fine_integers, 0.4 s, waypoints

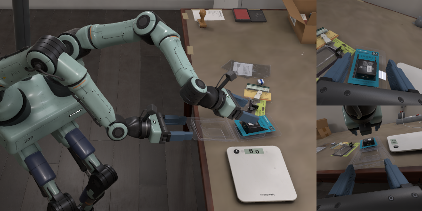R 454 188 52, 55 81 -18, 83 -56 0, 64. L 570 360 90, 45 73 -50, 85 -52 0, 78. Camera 1145 -688 1034, -53 57 -63, 72 69 2
45382,18793,5166,-18017,-9518,-14989,6441,56975,36008,8963,-20688,-11584,-11899,7778

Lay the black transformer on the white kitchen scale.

45371,18783,5152,-18050,-9488,-15014,6440,58282,37902,4018,-20618,-11523,-11951,7478
